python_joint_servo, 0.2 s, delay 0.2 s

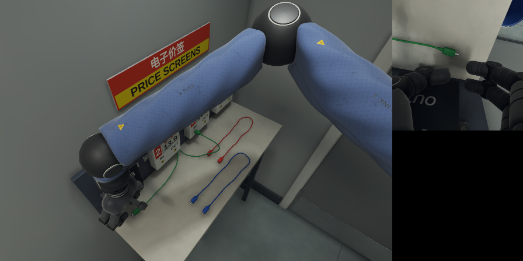R joints 105 17 -115 99 -66 1 69, 798 17 885, 17 1 -99, -22 98 -3, 21, tips 0 -22 159, 15 21 160, -15 21 160. Torso joints 660. Camera 428 76 1597, 46 -48 -75, -73 -69 0
arm.servo_j([1.833, 0.292, -2.003, 1.729, -1.148, 0.021, 1.202])
arm.gripper.move(0.021)
arm.move_thumb(0.000, -0.022, 0.159)
arm.move_index(0.015, 0.021, 0.160)
arm.move_middle(-0.015, 0.021, 0.160)
torso.move(0.660)

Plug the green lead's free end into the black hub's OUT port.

arm.servo_j([1.832, 0.286, -2.005, 1.722, -1.138, 0.020, 1.157])
arm.move_thumb(0.000, -0.023, 0.159)
